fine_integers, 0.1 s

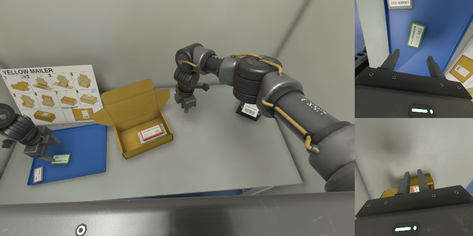R 584 -53 156, 0 0 -100, -93 -37 0, 20. L 410 520 116, -1 -1 -100, 100 5 -1, 71. Base. Camera 118 -2 828, 52 -2 -85, -3 -100 0
58409,-5311,15550,26000,-17584,47,1980,41012,51958,11595,21642,22768,-125,7133,0,0,0

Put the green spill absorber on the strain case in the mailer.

58438,-5331,15530,25997,-17582,43,1980,40660,54299,8830,21880,22625,-4,7133,-9,0,0
